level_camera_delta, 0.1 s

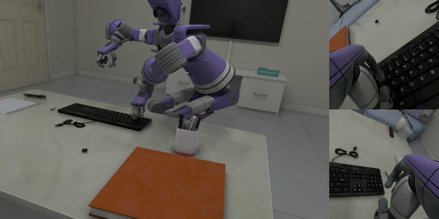R -281 228 1273, 0 100 0, -80 0 -60, 12, tips 17 28 106, 17 67 108, 6 43 74, -10 40 66. L -92 415 1067, 2 100 -4, 33 3 94, 4, tips 17 -32 107, 18 -59 108, 6 -44 67, -10 -41 59. Camera 890, 3 32 95, 100 -8 0

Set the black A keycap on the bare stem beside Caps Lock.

R500500500500500500501t500500500i500499500m500500500r500500499 L499506501499501500496t500498498i500503498m500500500r500500500
